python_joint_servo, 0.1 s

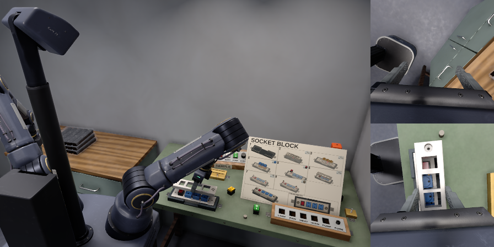R joints 61 44 43 107 -43 43 -77, 409 -314 76, 5 32 -95, 99 -12 0, 58. L joints 32 15 -9 106 -17 47 -97, 331 471 180, 0 0 -100, 92 40 0, 110. Torso joints 576. Base. Camera -561 -511 877, 88 21 -43, 22 -97 -3
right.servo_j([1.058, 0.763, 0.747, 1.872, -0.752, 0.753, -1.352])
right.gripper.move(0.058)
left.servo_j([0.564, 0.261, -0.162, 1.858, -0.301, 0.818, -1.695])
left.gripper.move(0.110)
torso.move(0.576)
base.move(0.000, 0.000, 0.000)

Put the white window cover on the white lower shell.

right.servo_j([1.074, 0.766, 0.723, 1.916, -0.779, 0.707, -1.352])
right.gripper.move(0.051)
left.servo_j([0.563, 0.262, -0.162, 1.857, -0.301, 0.819, -1.694])
